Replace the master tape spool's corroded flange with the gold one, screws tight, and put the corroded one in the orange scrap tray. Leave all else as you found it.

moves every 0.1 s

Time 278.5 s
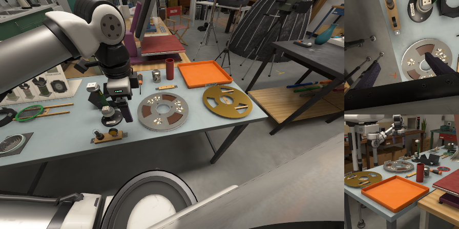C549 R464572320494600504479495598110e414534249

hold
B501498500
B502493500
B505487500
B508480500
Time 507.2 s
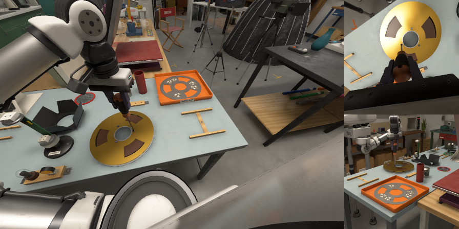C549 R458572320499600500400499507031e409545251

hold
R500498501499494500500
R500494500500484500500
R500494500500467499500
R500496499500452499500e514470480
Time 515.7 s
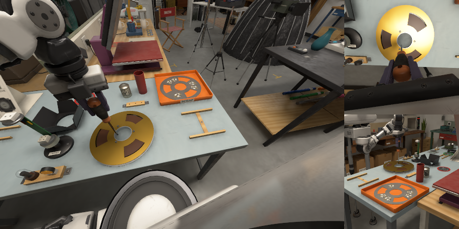C549 R444568312500600500584500554031e413539232

R500500500500442500500e499501501
R501500501500443500500e500500501
R500501501500443499500e500500500
R500500501500443500500e500500501
R500500501500442500500e499501501
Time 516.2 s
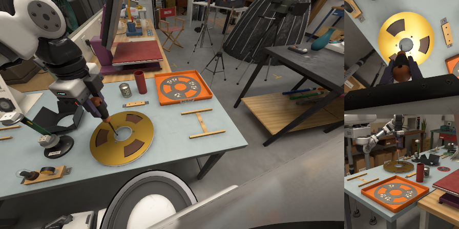C549 R444569312500600500508500600031e413539232

R500500501500446500500e500499500
R500500500500465500500
R500500500500486500500
R500500500
hold
R500500499
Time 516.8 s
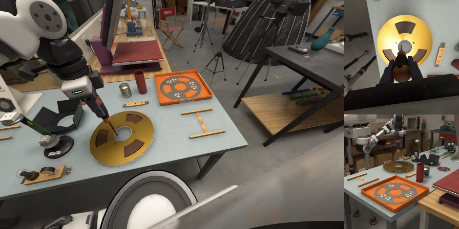C549 R444569312500600500458500591031e414538232

R499500494
R499501488
R499501485
R499502486
R499502492
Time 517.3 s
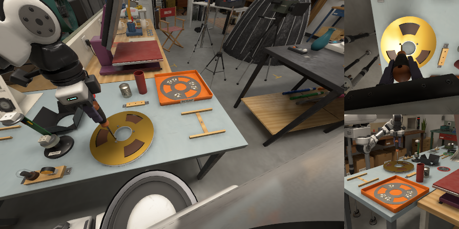C549 R443569307500600500458500591031e414539227

R499503497500501500500
R500505500500506500500
R500508500500515500500
R500506500500533500500e495510503
R500505500500548500500e498505500
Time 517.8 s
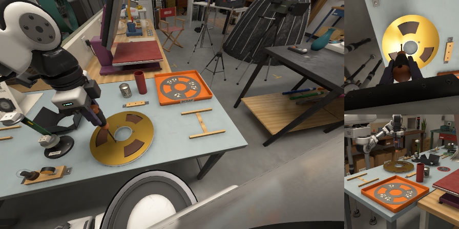C549 R443571306500600500480500598031e413543227

R500505500500557500500e499504500
R500505500500559500500e500502498
R500505500500559500500e498505500
R500505501500558500500e499502499
R500505501500558500500e499503499
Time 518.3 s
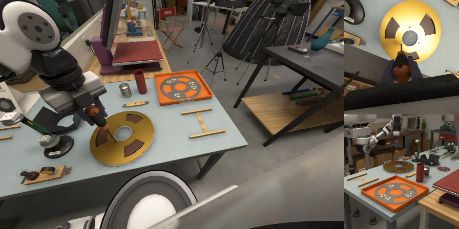C549 R443571306500600500572500569031e413543227

R500505501500559500500e500501498
R500505501500559500500e500501497
R500505501500559500500e499502498
R499505501500559499500e500502497
R499505501500559499500e498505498
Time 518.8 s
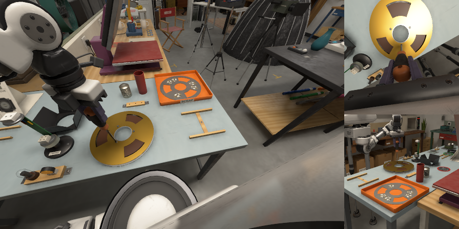C549 R443571306499600499596500474031e413542227

R500505501500558499500e497507500
R501505501500559500500e498504500
R500505501500559500500e500501498
R500505501500559499500e499503498
R500505501500559499500e500502497
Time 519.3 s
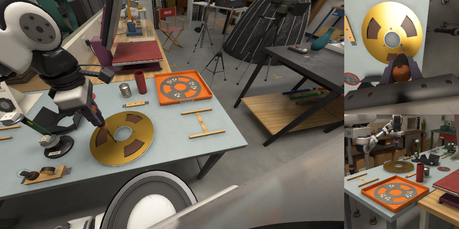C549 R443571306499600500527500404031e413543227

R500505501500559499500e499503500
R500505501499558499500e499502499
R501504501499558500500e498503500
R501504500499559500500e499502500
R501504500499559500500e499502500
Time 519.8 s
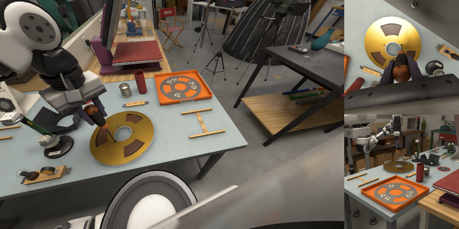C549 R443571306499600500440499420031e413543227

R500504500499559499500e497506501
R500504500499555500500e497506502
R500504500499536500500e498504501
hold
hold
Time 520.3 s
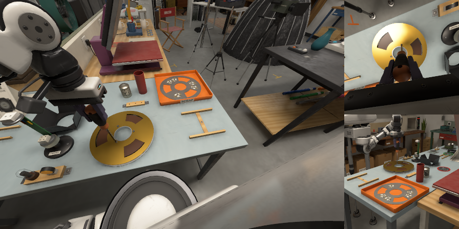C549 R443571306499600500400499491031e412544228

hold
R500498500499494500500
R500494500500484499500
R500494500500467499500
R500497500500452500500e506489495
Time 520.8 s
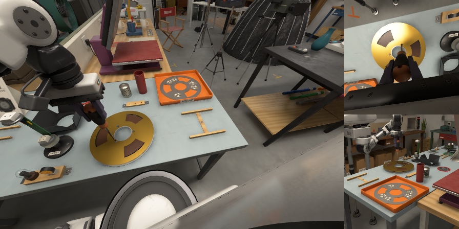C549 R443569306500600500405500468031e414540226

R499499500500444500500e502496499
R500500500500442500500e498502500
R500500499500442500500e500500499
R500500499500442500500e500500499
R500500500501442499500e500501499
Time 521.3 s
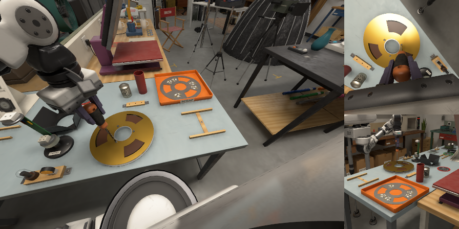C549 R443569306500600499476499403031e415539226

R500499500501442499500e500500499
R500500500501442500500e500501500
R500500500500442500500e500500500
R501500500500442500500e500500500
R501499499500442499500e500500500
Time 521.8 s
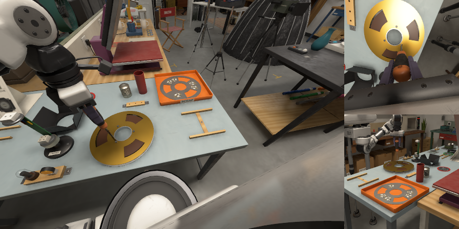C549 R443569306500600500571500429031e415539225

R501500499501442500500e500501499
R500500500501442500500e500501500
R500500501500442500500e499501501
R500500501500442499500e500500501
R501500500500442499500e501498500
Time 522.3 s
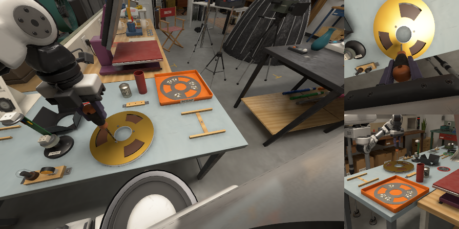C549 R443569306500600500597500524031e415539225

R501500500500441500500e500500500
R500500500500441500500e500499500
R500500500500442500500e499501500
R500500500500442500500e500500500
R500501501500442500500e499502502
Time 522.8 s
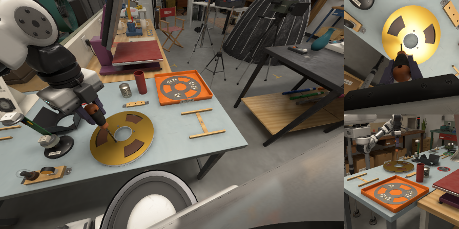C549 R443569306500600500529500596031e415539225

R500501501500442500500e500500500
R500501500500447500500e497504502
R500505500500471500500e494510503
R500508500500501500500e491516505
R500507500500530500500e494511503
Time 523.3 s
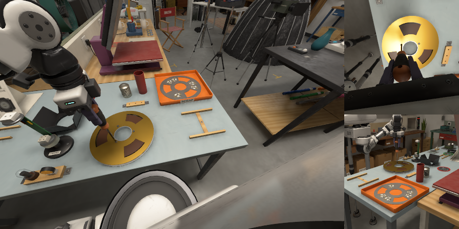C549 R443571306500600500467500594031e413542227

R500506500500548500500e499503498
R500505500500557500500e500502498
R500505500500559500500e501501497
R499505500500560500500e499504499
R499505501500559500500e499502499
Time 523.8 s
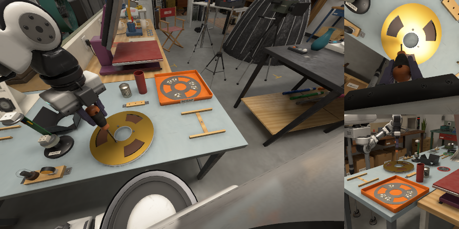C549 R443571306500600500556500583031e413543227

R500505501500559500500e499503500
R500505501500559500500e500501498
R500505500500560500500e501500497
R499505501500560500500e500501497
R500505501500559500500e500501497
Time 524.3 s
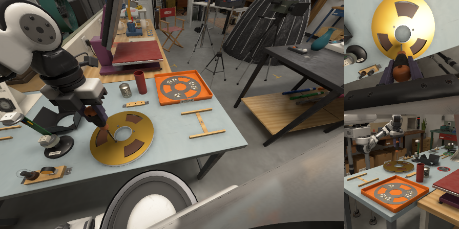C549 R443571306500600500600500504031e413542227

R499505501500559499500e498505500
R500505501500559499500e497507501
R500505501500560499500e497506500
R500505501500560500500e500501498
R500505501500559499500e500501498
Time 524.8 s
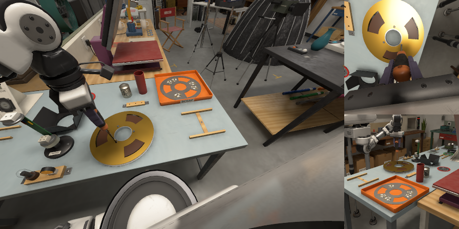C549 R443571306499600500555500417031e413543227

R500505501500559499500e500502498
R500505501499559499500e498504500
R500504501500559500500e497506502
R501504501499559500500e498503501
R501504501499560500500e500500499
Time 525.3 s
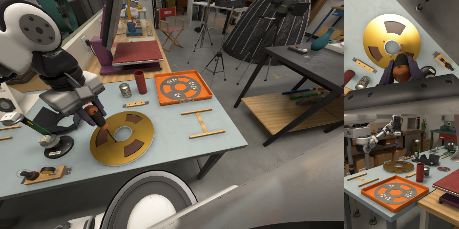C549 R443571306499600500448500414031e412544228

R500504501499560500500e500501498
R500504500499559499500e498505500
R500504500499555499500e498504501
R500504500500537500500e498504501
hold
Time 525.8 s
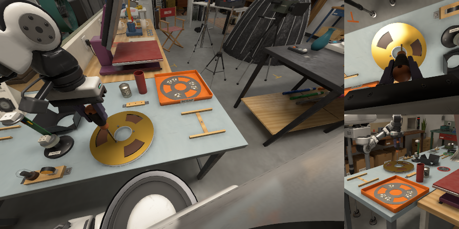C549 R443571306500600500401500489031e412544228

hold
hold
R500498500499494500500
R500494500500485500500
R500494500500467499500
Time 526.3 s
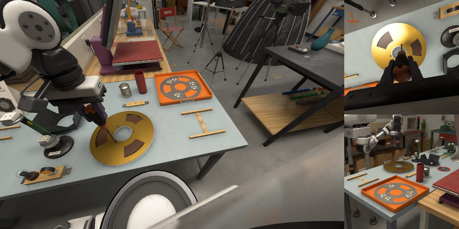C549 R443570306499600500402499482031e413542227

R500496500500452499500e506489494
R500499500500444500500e502497499
R500500500500442500500e498503501
R500500499500442500500e500500499
R500500499501442500500e501499498
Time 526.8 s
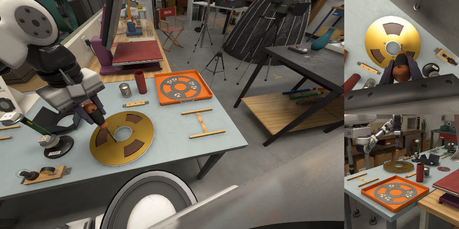C549 R443569306500600500457500410031e415539226

R500500500501442500500e500501499
R500500500500442499500e500500499
R500500500500442499500e499501500
R500500499500442500500e500500499
R501500500501442500500e500501500
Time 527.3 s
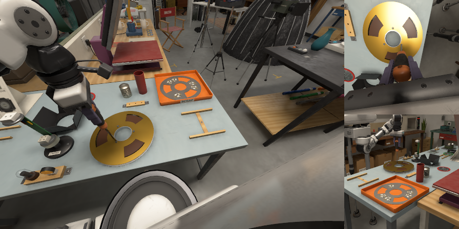C549 R443570306500600500555500416031e415539225

R501500500501442500500e500500499
R500500500500442499500e499502501
R500500500500442499500e500501501
R500500500500442500500e499501501
R501499500500442500500e500499500
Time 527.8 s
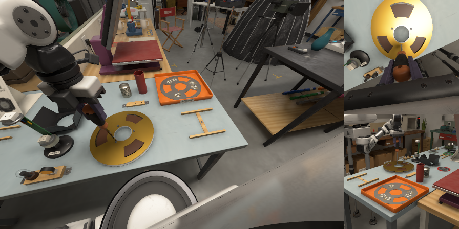C549 R443570306500600500600500504031e415539225

R501499500500442500500e501498499
R500500500500441500500e500500500
R500500501500441500500e499501501
R500501501501442500500e499501501
R500501500500442500500e500500500
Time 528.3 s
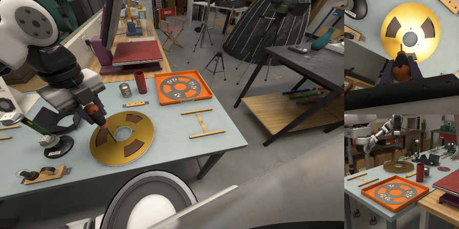C549 R443570306500600500548500588031e415539226

R500500500500442500500e499501500
R500500500500442500500e501499500
R500501501500447500500e498503502
R500505500500471500500e494510504
R500508500500501500500
